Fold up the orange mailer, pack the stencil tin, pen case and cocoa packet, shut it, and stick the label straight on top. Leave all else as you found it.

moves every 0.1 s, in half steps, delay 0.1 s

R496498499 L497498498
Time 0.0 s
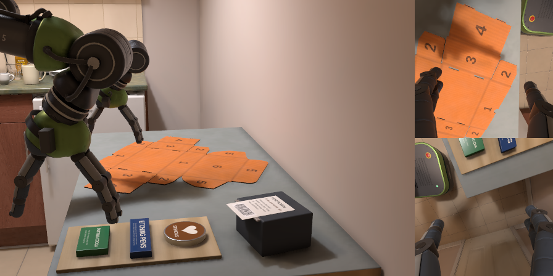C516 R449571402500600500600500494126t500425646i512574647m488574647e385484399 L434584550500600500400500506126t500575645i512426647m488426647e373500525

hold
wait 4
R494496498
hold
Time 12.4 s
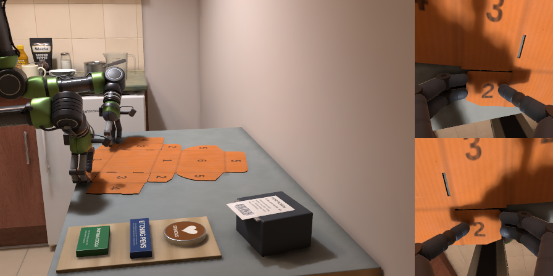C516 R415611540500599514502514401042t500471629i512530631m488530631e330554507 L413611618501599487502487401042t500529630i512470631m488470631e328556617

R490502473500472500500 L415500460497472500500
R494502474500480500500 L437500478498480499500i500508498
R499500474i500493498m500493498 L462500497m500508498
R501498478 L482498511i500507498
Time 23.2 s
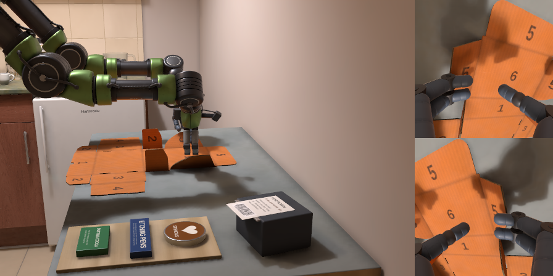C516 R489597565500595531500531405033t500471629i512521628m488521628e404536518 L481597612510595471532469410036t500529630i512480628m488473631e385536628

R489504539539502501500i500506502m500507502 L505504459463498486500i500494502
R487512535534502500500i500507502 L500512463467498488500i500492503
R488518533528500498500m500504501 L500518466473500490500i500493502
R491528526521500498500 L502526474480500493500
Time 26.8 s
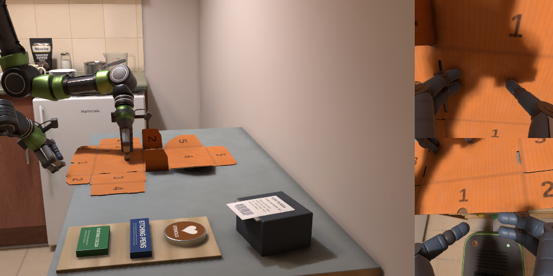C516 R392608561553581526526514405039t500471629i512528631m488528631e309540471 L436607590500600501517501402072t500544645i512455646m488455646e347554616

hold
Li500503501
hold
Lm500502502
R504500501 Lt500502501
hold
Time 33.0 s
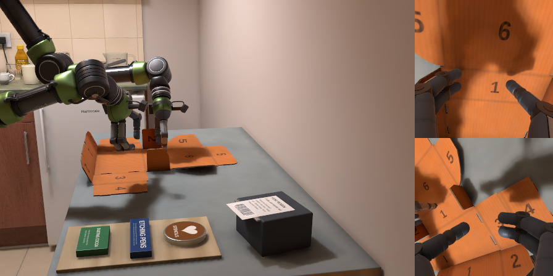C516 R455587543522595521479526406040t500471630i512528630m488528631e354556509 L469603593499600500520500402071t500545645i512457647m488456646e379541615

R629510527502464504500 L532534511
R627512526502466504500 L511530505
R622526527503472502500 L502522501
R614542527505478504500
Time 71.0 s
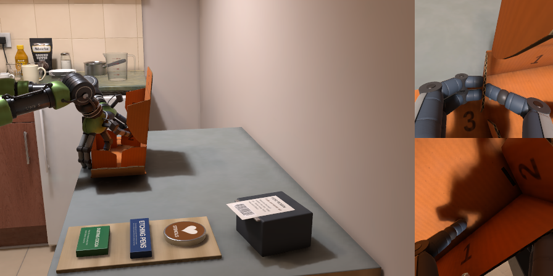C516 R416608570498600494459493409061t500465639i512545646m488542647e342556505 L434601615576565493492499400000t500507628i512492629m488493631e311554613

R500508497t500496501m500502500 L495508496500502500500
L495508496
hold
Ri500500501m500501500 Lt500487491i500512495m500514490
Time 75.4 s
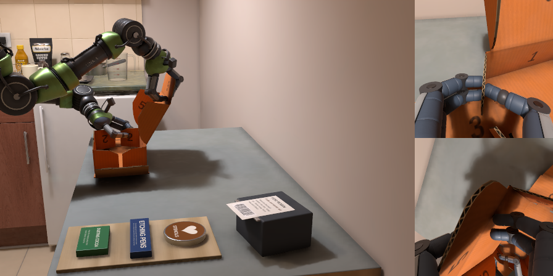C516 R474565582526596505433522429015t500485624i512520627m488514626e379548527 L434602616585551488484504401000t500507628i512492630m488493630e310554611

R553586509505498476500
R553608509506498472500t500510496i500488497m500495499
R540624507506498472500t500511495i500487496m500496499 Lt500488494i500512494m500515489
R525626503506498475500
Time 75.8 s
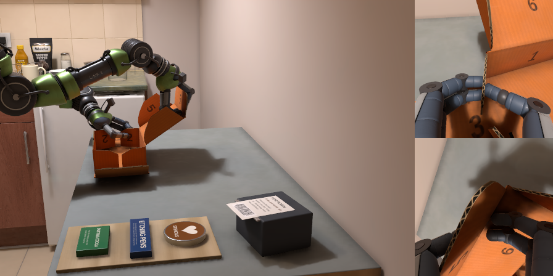C516 R484579584538592507436532430011t500485625i512519628m488509625e377549526 L433602616585551488484504401000t500507628i512492629m488493630e310554611

R507618500505498479500
R497602498505498484500t500513492i500489497m500499503
R492572497t500512492i500491497m500503506
R494536498t500508495i500493497m500504505
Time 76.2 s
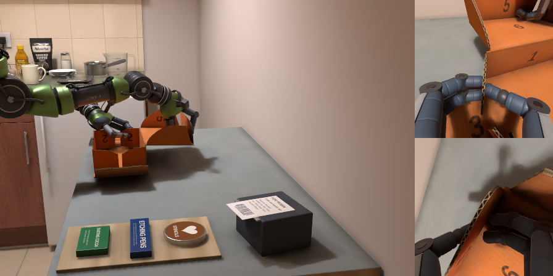C516 R486596584546588509439539431008t500485629i512516630m488504622e375550525 L433602616586551488484505401000t500507628i512492630m488493630e310554611

R500494500500498500500t500503498i500497498m500504502
R502456501500496507500t500501499i500498498m500502499
R502420501498496516500t500499499i500500499m500504500
R496398499497498525500t500501498i500499499m500501499
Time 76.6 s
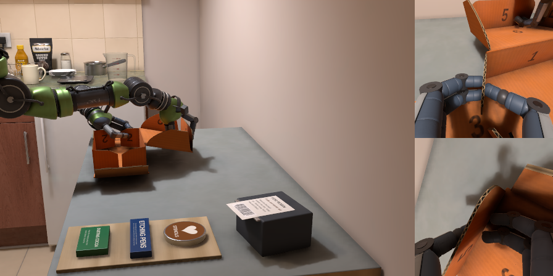C516 R486595584543590508438536430010t500483630i512516629m488505622e377549525 L433602616585551488484504401000t500507628i512492630m488493630e309554611

R488396499494498528500t500500499i500501500m500502500
R482404497494500528500t500495499i500506500m500507501
R481414496494500525500t500484500i500515502m500519505
R484414495496500522500t500493501i500507502m500510506
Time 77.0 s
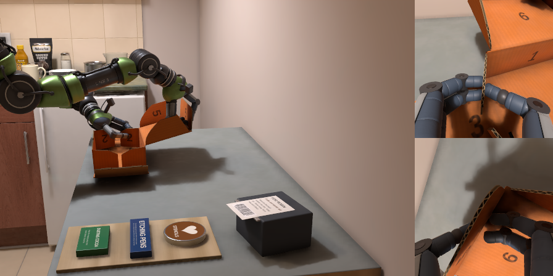C516 R484579584529596506434524429016t500481629i512519629m488509623e383546528 L433602616585551488484504401000t500507628i512492630m488493630e309554611

R484398495498500516500t500491501i500513502m500515506
R484384488499498509500t500488508i500516511m500518512
R479404455500488500500t500487510i500514511m500519513
R474442414502474494500t500490509i500508508
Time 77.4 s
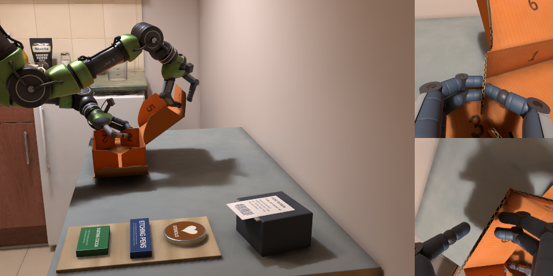C516 R481562583521598505433518428049t500467633i512536636m488529634e388544530 L433602616585551488484504401000t500507628i512492630m488493630e309554611

R470478379503464490500t500495505m500507505
R470494362505458486500m500503502
R469500356505458486500
R469502356505456486500 Lm500515487
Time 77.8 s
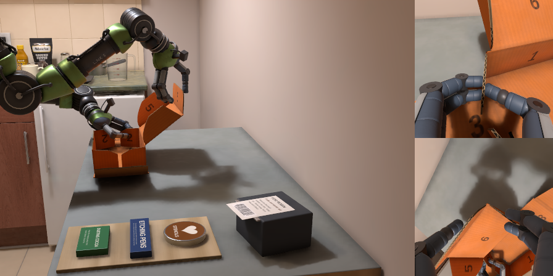C516 R477557564526596511449523417064t500459640i512540641m488540641e380549518 L433602616585551488484504401000t500507628i512492630m488493630e309554611

R468506358503456485500
R466512361502456484500
R456526367494456481500
R449542373488454476500
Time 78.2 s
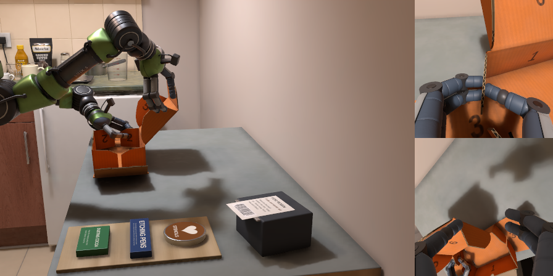C516 R471559541530593520474528408064t500459640i512540641m488540641e373552509 L433602616585551488484504401000t500507628i512492630m488493630e309554611

R441554378486454472500
R440558379484454471500
R439560381482454470500
R442562386483456473500
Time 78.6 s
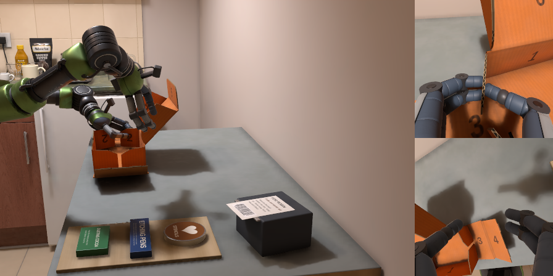C516 R462567520539589522503522403064t500459640i512540641m488540641e362555505 L433602616585551488484504401000t500507628i512492630m488493630e310554611

R452576406485462487500
R466594431486472502500
R480616463488484523500
R492624484488492536500
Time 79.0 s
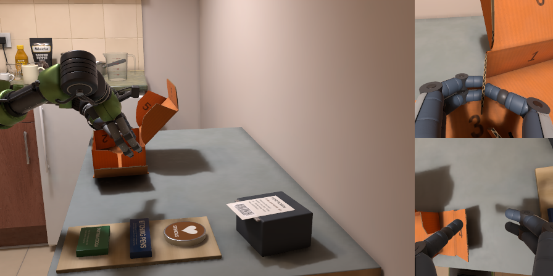C516 R455581505541588523524514404064t500459640i512540641m488540641e359555504 L433602615585551488484504401000t500507628i512492630m488493630e310554611

R497592498492498531500
R500550500494500518500
hold
hold
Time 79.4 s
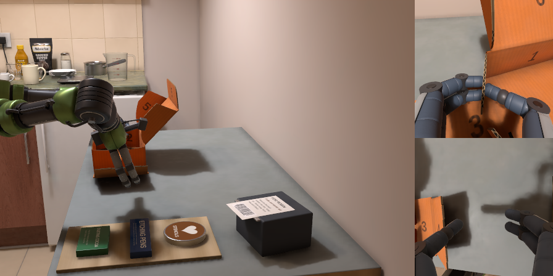C516 R454595504526594520524514404064t500459640i512540641m488540641e363554503 L433602615585551488484504401000t500507628i512492630m488493630e309554611

hold
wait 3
R502498501
hold
hold
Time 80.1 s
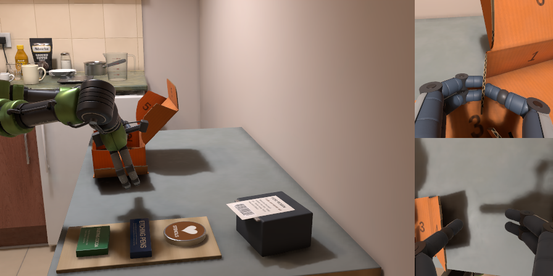C516 R454595504526595519524513404064t500459640i512540641m488540641e363554503 L433602615585551488484504401000t500507628i512492630m488493630e309554611

hold
R505514504499498502500
R511530508
R515542511496496502500
R515542513496496502500
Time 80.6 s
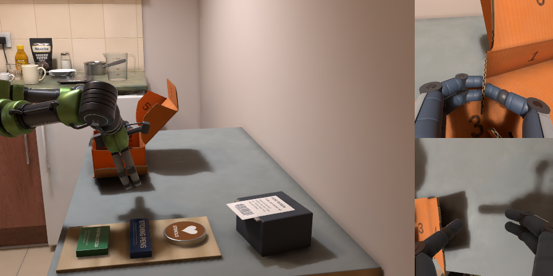C516 R455598505525595519525513404064t500459640i512540641m488540641e364554503 L433602615585551488484504401000t500507628i512492630m488493630e310554611

R507530520502494501500
R499510532510494503500t500501500i500499500
R492484551527492507500t500504500i500497500m500497500
R487464572540488510500t500503496i500497496m500497496
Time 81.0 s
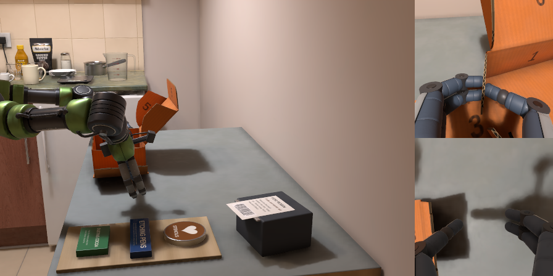C516 R456602509523595522527516405064t500459640i512540641m488540641e366554503 L433602615585551488484504401000t500507628i512492630m488493630e309554611

R483448587537488510500t500503500i500497500m500497500
R480442595527492507500t500505499i500495499m500495499
R478446598519494504500t500509497i500493498m500493498
R476454604518496503500t500507497i500494498m500494498
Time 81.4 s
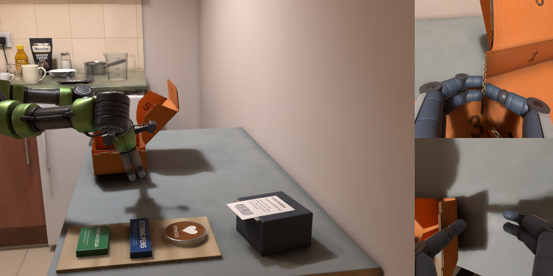C516 R454594523517590541531534412053t500465639i512535640m488536640e366554504 L433602615586551488484504401000t500507628i512492630m488493630e310554611

R475466606515496503500t500506497i500495498m500495498
R474476610t500501499i500498499m500498499
R474490610506498502500t500502498i500498498m500498498
R474502610t500499499i500500499m500500499 L498512499
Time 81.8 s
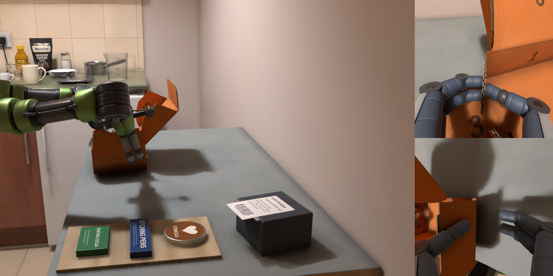C516 R450588541514587547532541415040t500472635i512530637m488530638e362555508 L433602615585551488484504401000t500507628i512492630m488493630e309554611

R473520602t500501498i500499498m500499498
R474538590498500499500t500494496i500502494m500502494
R480554565488504496500t500491497i500504496m500504496
R486562539480506493500t500491496i500502496m500502496
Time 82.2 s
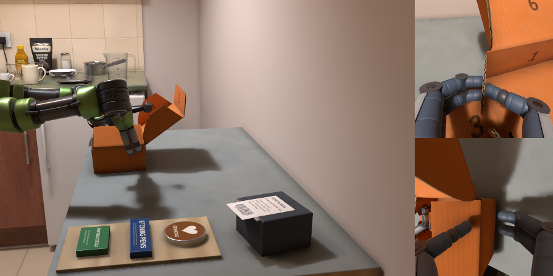C516 R446591557514587548533542415038t500474630i512529633m488529634e358555510 L433602616585551488484504401000t500507628i512492630m488493630e310554611

R494558518478506493500t500493498
R496548505482506494500t500499499i500498499m500498498
R500536497485504497500t500501501i500501500m500501500 Lt500489494m500516487
R499526494490504497500t500505500i500499500m500499500
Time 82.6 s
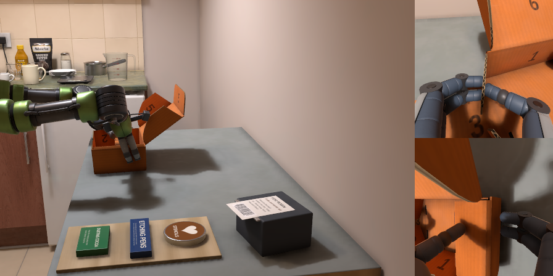C516 R445600560518591537531531410048t500466628i512530631m488530631e355556510 L433602616585551488484504401000t500507628i512492630m488493630e310554611

R500520493490502497500t500505500
R500516493492502497500t500505500i500498499m500498499
R500512493492502497500t500504500i500498499m500498499
R500512493491504499500i500497499m500498499
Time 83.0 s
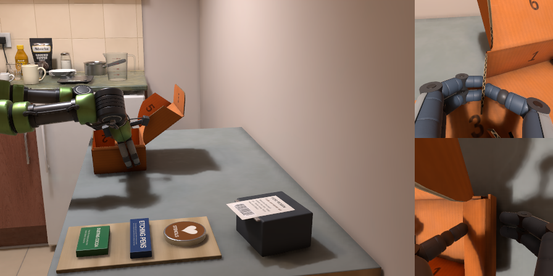C516 R445604559520593532530526408042t500470628i512530631m488530631e354556510 L433602616585551488484504401000t500507628i512492630m488493630e310554611

R500510493491504499500t500503500m500498500
R500508493491502499500t500503499i500497499m500497499
R501506491492502497500t500504499i500497499m500497499
R500504493t500505499i500497499m500497499
